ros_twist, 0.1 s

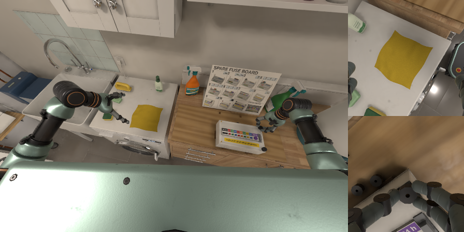R 425 -531 98, 0 0 -100, -68 -73 -1, 15, tips 0 -16 145, 12 16 146, -12 16 146. L 439 269 257, 35 -32 -88, -92 -32 -25, 126, tips 0 75 145, 12 -74 147, -12 -74 147. Base. Camera 119 1 760, 49 1 -87, 3 -100 0

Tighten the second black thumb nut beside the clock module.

right_twist: {linear: {x: 0.003, y: -0.002, z: 0.000}, angular: {x: 0.08, y: -0.01, z: -2.04}}
right_gripper: {position: 0.001}
right_thumb: {thumb_x: 0.000, thumb_y: 0.000, thumb_z: 0.000}
right_index: {index_x: 0.000, index_y: 0.000, index_z: 0.000}
right_middle: {middle_x: 0.000, middle_y: 0.000, middle_z: 0.000}
left_twist: {linear: {x: 0.000, y: 0.000, z: 0.000}, angular: {x: 0.00, y: 0.00, z: 0.00}}
left_gripper: {position: 0.126}
left_thumb: {thumb_x: 0.000, thumb_y: 0.000, thumb_z: 0.000}
left_index: {index_x: 0.000, index_y: 0.000, index_z: 0.000}
left_middle: {middle_x: 0.000, middle_y: 0.000, middle_z: 0.000}
cmd_vel: {linear: {x: 0.000, y: 0.000}, angular: {z: 0.00}}
